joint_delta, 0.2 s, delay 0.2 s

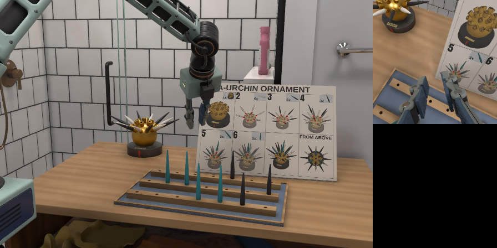R joints 32 35 -18 91 56 53 -117, 566 -330 182, 55 17 -82, 54 -82 19, 26. Torso joints 375. Base. Camera -542 -535 425, 95 20 -22, 21 -98 0

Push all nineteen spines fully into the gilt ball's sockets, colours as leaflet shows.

R667640523311523707493500 B500500500
